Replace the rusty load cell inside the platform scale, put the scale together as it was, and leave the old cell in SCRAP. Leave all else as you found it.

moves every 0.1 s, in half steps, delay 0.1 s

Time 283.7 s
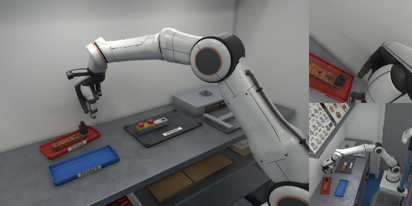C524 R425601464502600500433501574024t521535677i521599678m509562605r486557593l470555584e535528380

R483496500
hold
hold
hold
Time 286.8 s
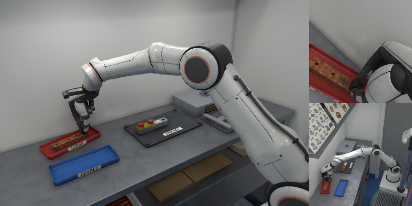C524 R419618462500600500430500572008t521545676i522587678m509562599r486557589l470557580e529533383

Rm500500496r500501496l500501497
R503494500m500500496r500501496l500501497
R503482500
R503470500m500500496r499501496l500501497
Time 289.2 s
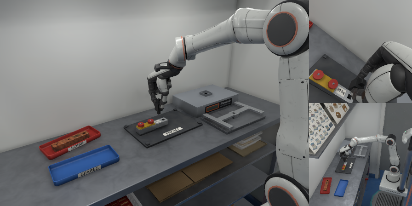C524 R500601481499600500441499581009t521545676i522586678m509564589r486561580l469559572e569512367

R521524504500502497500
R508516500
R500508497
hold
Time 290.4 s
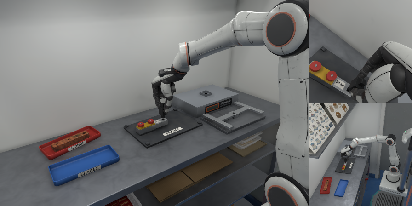C524 R505607482500600500443500582009t521545676i522586678m509564589r486561580l469559572e569512367

R503502497496504499500
R501506499
R501506499
R501504499
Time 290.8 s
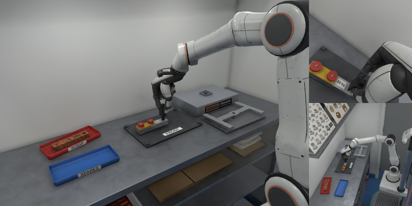C524 R504608481501600498444502583009t521545676i522586678m509564589r486561580l469559572e569512368

R503502497
hold
R501500499
R501502499
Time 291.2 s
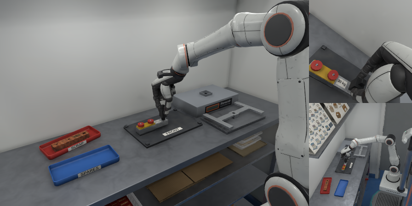C524 R505609481501600498444502583009t521545676i522586678m509564589r486561580l469559572e568512368

R501504499
R501506499
R501508499
R501508499
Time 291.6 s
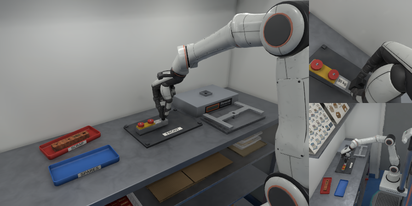C524 R505610481501600498444502583009t521545676i522586678m509564589r486561580l469559572e568512369

R501508499
R501508499
R501506499
R501504499
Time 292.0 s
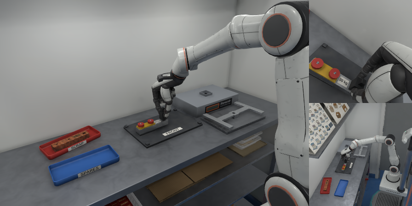C524 R504612481501600498444502583009t521545676i522586678m509564589r486561580l469559572e568513369

R501502499
R501502499
R501502499
R501502499
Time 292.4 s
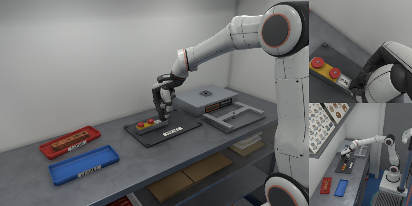C524 R504613481501600498444502583009t521545676i522586678m509564589r486561580l469559572e568513370

hold
R501498499
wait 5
Rt501511497i502489497
Rt500504499i500496499
Rt500499500i500501500
Rt500499500i500501500
Rt500498500i500502500
Rt500498500
Rt500495500i499506500m500499502r500499502l500499502
Rt500493500i499509500m500500503r500498506
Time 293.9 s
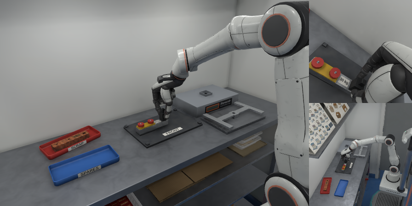C524 R504613481501600498444502583014t521542677i522589678m509564589r486561580l469559572e568513370

Rm500498510r500498505l501497507
Rm500499506r500498510l501499504
Rm500499509r500499507l502497505
Rm500500508r500499506l501498504
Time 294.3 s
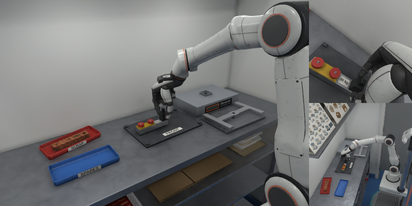C524 R504613481501600498444502583024t521535677i521599678m509562597r486557589l469557578e568513370

Rm500500507r500500503l501498504
hold
R501494499m500500502l500501502
R501480499
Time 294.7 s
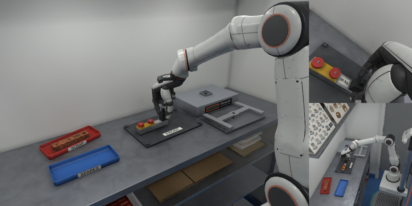C524 R504613481501600498444502583024t521535677i521599678m509562604r486557594l470554583e568513370

R501462499l500501502
R501450499
R501446499
R501450499
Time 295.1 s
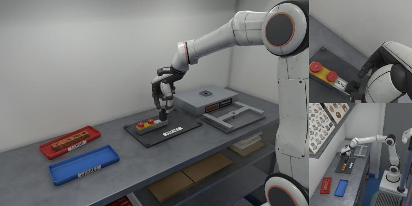C524 R504605481501600498444502583024t521535677i521599678m509561605r486557594l470555585e569512368

R501460499
R501478499
hold
R501498499
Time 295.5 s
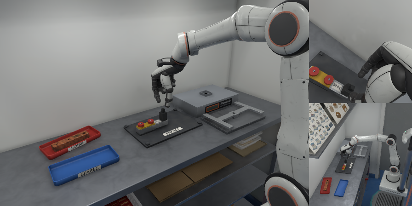C524 R504599481501600498444502583024t521535677i521599678m509561605r486557594l470555585e569512366

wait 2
Rt500495501i501507502m499500506
Rt500480503i502521503m498505529
Rt500463501i506537501m497535559
Rt501458497i510539497m498567560
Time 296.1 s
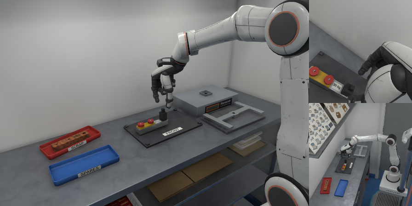C524 R504599481501600498444502583046t520521679i523615681m507563627r486557594l470555585e569512366

Rt501470496i509526496m501578538
Ri506512497m503548510
Rm503524501
hold
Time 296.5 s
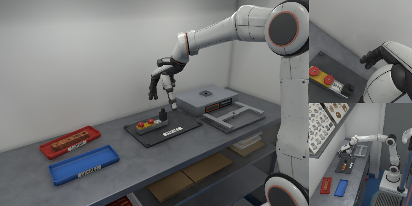C524 R504599481501600498444502583136t521485675i533648677m509643678r486557594l470555585e569512366

hold
R520500517t500510501i500494501m500491500
R540502537t500516502i500489501m500488500
R559504556t500515501i500487501m500489500
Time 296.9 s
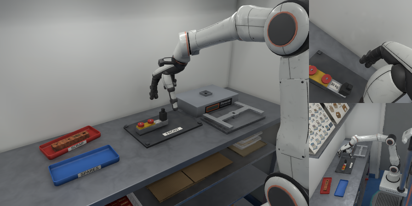C524 R507599484501600498444502583132t522491676i533644678m509643678r486557594l470555585e569512367

R569504569t500512500i500489500m500489500
R575502575t500510500i500489500m500488500
R576504573t500512500i500490500m500488500
R575504572503502500500t500512500i500489500m500488500
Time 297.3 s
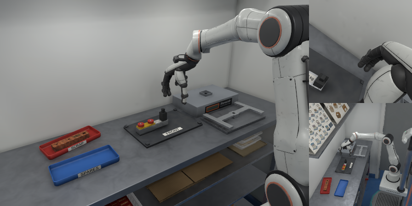C524 R522600499501600497444503583099t522507677i533628678m509628678r486557594l470555585e570515376

R574502573t500510500i500489500m500488500
R574502573t500509500i500489500m500488500
R574504571t500508500i500489500m500495500
R574504571t500502500i500495500m500495500
